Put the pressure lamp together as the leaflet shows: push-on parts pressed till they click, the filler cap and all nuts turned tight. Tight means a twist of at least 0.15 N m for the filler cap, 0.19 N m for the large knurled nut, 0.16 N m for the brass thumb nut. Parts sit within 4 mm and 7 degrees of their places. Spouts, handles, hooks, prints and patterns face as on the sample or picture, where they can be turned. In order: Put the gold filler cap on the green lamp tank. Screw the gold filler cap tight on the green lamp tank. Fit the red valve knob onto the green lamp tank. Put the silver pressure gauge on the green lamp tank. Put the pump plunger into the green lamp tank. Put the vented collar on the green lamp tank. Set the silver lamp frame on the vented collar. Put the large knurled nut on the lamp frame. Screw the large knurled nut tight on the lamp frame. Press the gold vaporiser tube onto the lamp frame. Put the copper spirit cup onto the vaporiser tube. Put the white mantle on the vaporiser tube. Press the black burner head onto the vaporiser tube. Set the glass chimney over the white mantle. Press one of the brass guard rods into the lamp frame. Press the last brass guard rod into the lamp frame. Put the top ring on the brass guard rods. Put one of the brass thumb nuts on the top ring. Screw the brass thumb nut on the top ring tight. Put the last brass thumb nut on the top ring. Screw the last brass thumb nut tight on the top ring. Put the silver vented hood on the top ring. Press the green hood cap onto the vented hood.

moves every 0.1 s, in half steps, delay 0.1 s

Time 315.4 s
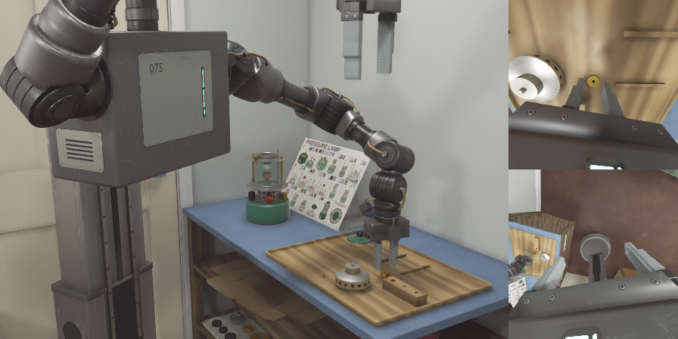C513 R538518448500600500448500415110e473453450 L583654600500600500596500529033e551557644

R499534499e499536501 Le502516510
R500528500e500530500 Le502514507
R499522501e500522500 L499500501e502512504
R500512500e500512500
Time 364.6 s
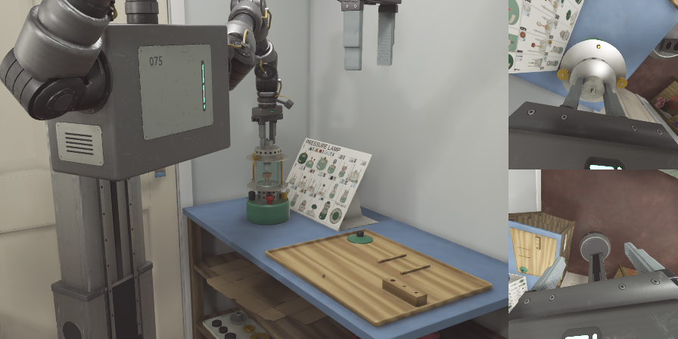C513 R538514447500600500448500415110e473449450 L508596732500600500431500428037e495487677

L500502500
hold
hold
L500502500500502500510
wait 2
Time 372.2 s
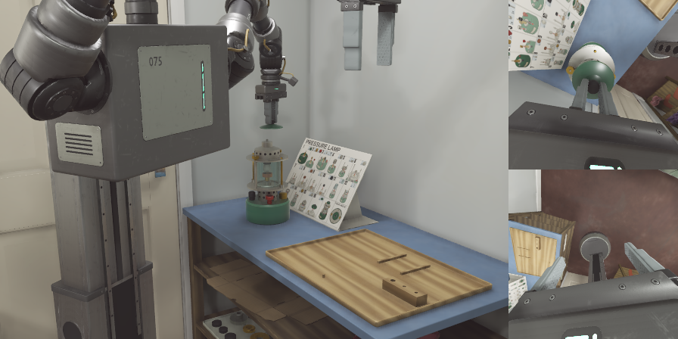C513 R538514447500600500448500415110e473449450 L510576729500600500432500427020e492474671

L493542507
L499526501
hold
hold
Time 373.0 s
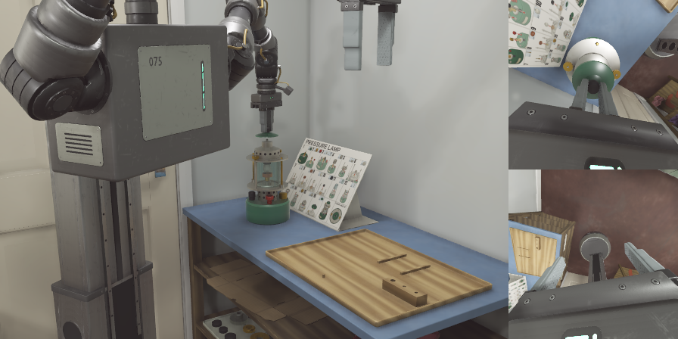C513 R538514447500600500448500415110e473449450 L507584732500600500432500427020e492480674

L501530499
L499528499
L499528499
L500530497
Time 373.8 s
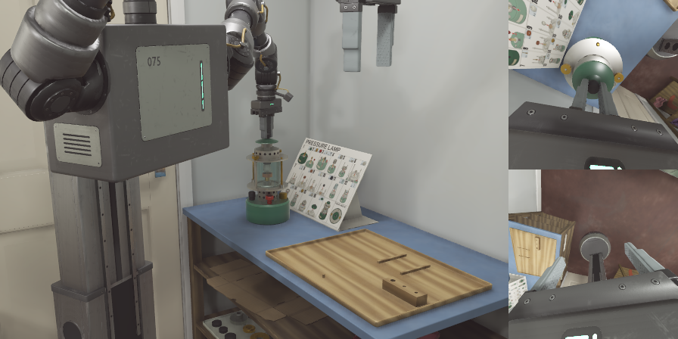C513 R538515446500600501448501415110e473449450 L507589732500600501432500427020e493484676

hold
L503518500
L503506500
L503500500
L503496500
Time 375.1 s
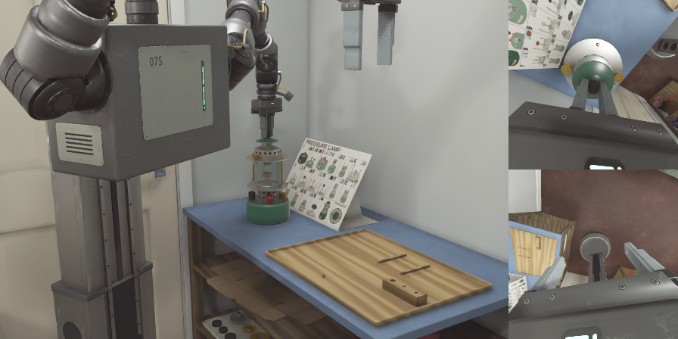C513 R538514448500600500448500415110e473449450 L508589732500600500432499427020e492483676

L500502497500498500513
hold
hold
hold
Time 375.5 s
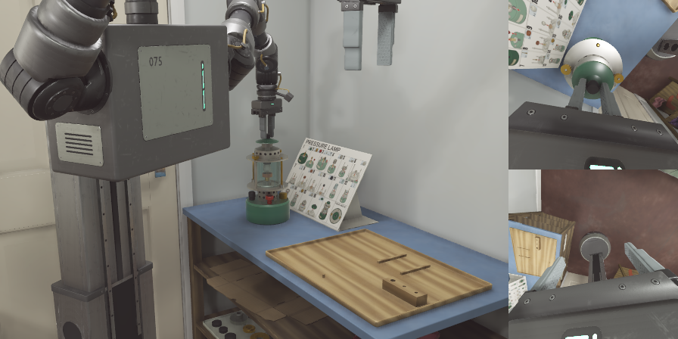C513 R538514447500600500448500415110e473449450 L508589732500600500432500426033e492483676

L500498500
L500484500
L499466499
L501452496
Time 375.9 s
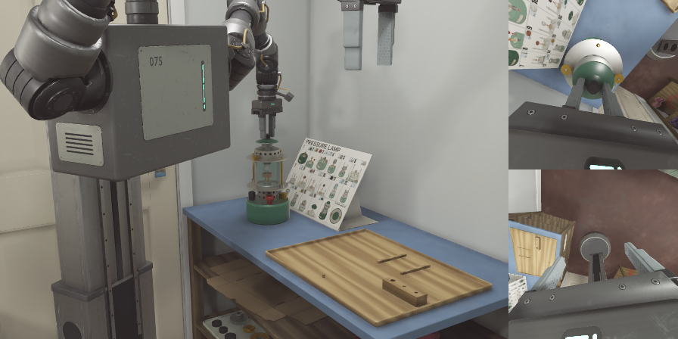C513 R538514448500600500448500415110e473449450 L508588732499600500432500426033e493483675

L504446490
L516458471e494460480
L528476450500500500540
L543490425500502500540
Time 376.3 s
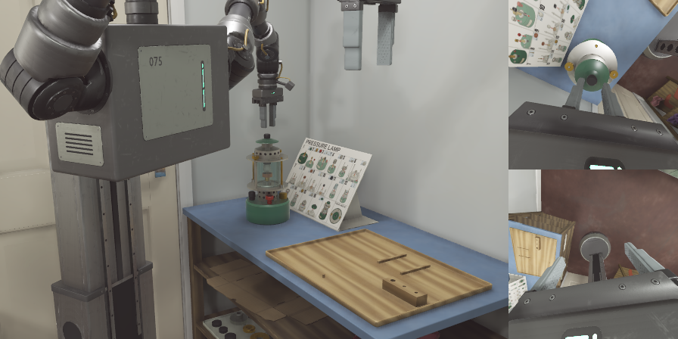C513 R538514447500600500448500415110e473449450 L509579729500600500432500426033e492475672

L550494412500500500540
L550494410500500500540
L545494418500500500540
L532496440499500499529
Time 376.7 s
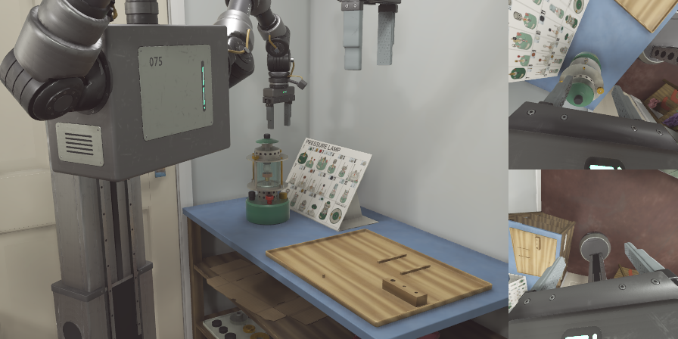C513 R538514447500600500448500415110e473449450 L518577713499600501432500426081e494466666

L523498461
L511500483
L503500494
hold
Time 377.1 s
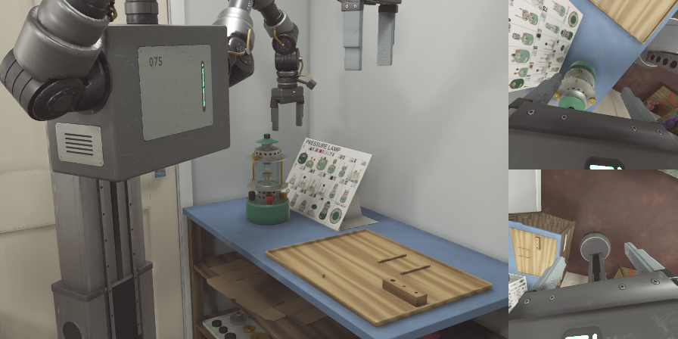C513 R538514447500600500448500415110e473449450 L524577703500600500432500427110e495463664

hold
hold
hold
hold
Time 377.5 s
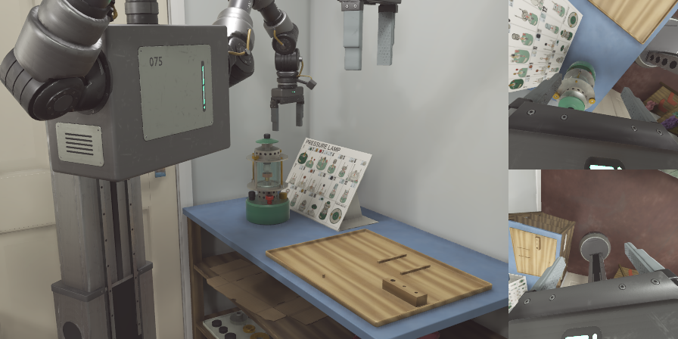C513 R538514447500600500448500415110e473449450 L524577703500600500432500426110e495463664

hold
hold
hold
hold
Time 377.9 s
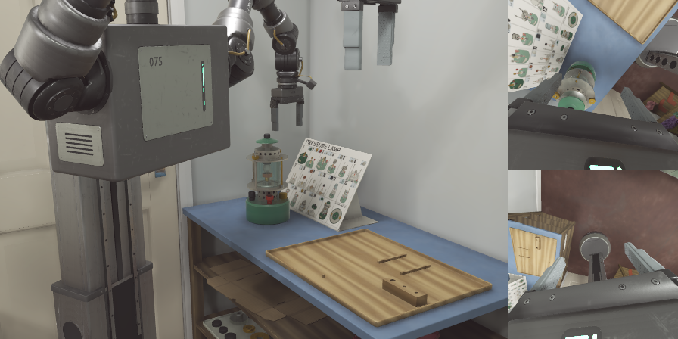C513 R538514447500600500448500415110e473449450 L524577703500600500432500426110e495463664

hold
hold
hold
hold
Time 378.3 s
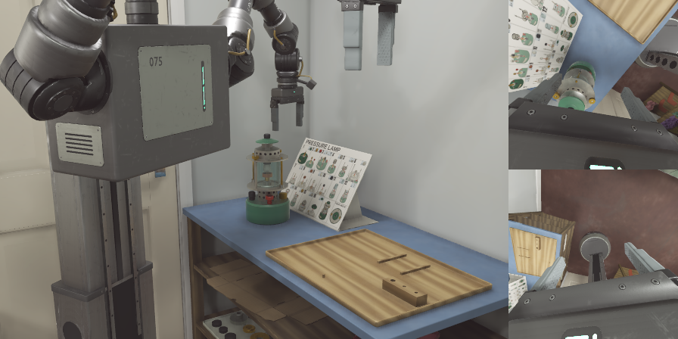C513 R538514447500600500448500415110e473449450 L524577703500600500432500426110e495463664

done
